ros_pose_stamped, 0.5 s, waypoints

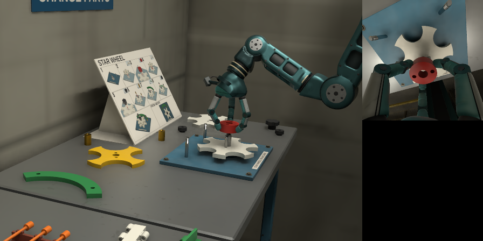R 464 115 105, 0 0 -100, -56 -83 0, 50, tips 0 -32 152, 29 17 151, -30 17 152. Base. Camera -240 1306 485, 57 -78 -26, -79 -61 5
pose: {position: {x: 0.4643, y: 0.1146, z: 0.1046}, orientation: {x: 0.956, y: -0.292, z: -0.001, w: 0.001}}
gripper: {position: 0.0502}
thumb: {thumb_x: 0.0000, thumb_y: -0.0317, thumb_z: 0.1519}
index: {index_x: 0.0290, index_y: 0.0168, index_z: 0.1515}
middle: {middle_x: -0.0303, middle_y: 0.0175, middle_z: 0.1520}
base: {forward: 0.0000, left: 0.0000, turn_left: 0.000}

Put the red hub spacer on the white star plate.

pose: {position: {x: 0.4646, y: 0.1147, z: 0.0921}, orientation: {x: 0.956, y: -0.293, z: -0.001, w: 0.001}}
gripper: {position: 0.0352}
thumb: {thumb_x: 0.0000, thumb_y: 0.0017, thumb_z: 0.1348}
index: {index_x: -0.0100, index_y: -0.0043, index_z: 0.1275}
middle: {middle_x: 0.0109, middle_y: -0.0060, middle_z: 0.1255}
